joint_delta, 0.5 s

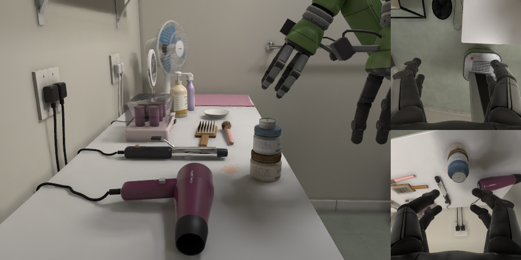R joints -27 -32 62 103 114 134 66, 451 -89 224, 50 -6 -87, 13 99 1, 61, tips 18 -38 147, 18 39 147, -18 38 146, -18 -38 146. L joints 3 -60 95 82 100 161 -168, 350 245 196, 0 14 -99, 0 -99 -14, 126, tips 18 74 147, 18 -74 147, -18 -74 147, -18 74 147. Torso joints 708. Camera 589 659 337, 5 -96 -28, -100 -5 -1

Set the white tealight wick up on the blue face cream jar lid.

R480404544572450553468501t500499500i500500500m500499500r500500500 L500501500499500500500500
